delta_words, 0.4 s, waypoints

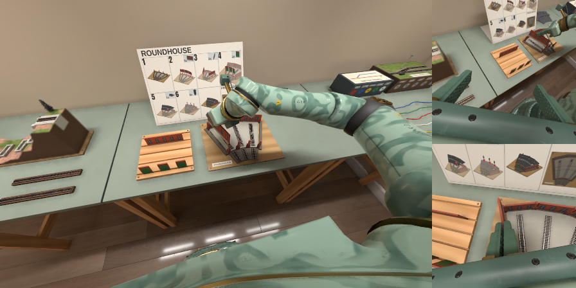R 0 361 389, -34 80 50, 83 0 55, 3. L -404 152 95, 39 64 66, 86 1 -51, 110. Base. Camera 476, 0 79 61, 100 0 0

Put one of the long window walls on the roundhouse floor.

R left 1 down 9 away 2 tipaway 0 close 3 L right 0 B500500500
